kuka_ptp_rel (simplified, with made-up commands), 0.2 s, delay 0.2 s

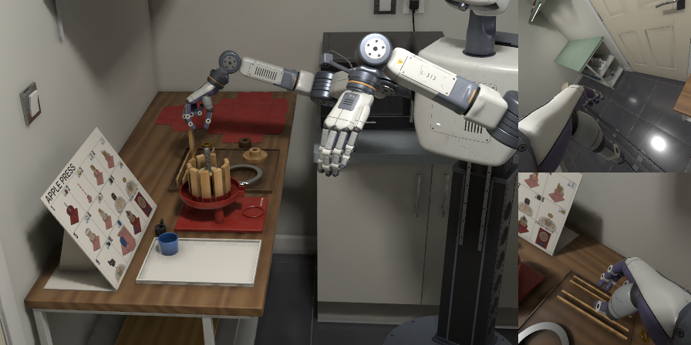R joints -44 53 80 76 69 -72 5, 224 -810 174, 21 16 -96, 59 -81 0, 23, tips 14 27 125, 24 66 126, 6 66 125, -10 40 66, -21 39 60. L joints 102 1 -69 68 59 -98 61, 621 -71 417, 0 0 -100, -100 0 0, 96, tips 15 12 123, 21 -106 124, 4 -106 125, -13 -107 122, -28 -104 102. Torso joints 720. Base. Camera 1753 583 1059, -71 -54 -46, -59 81 -4

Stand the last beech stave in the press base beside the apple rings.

R: PTP_REL {A1 1.35, A2 4.09, A3 0.81, A4 -12.43, A5 0.94, A6 1.84, A7 -6.99}
R: GRIP(23.4)
L: PTP_REL {A1 0.00, A2 -0.03, A3 -0.01, A4 -0.06, A5 0.00, A6 0.02, A7 -0.02}
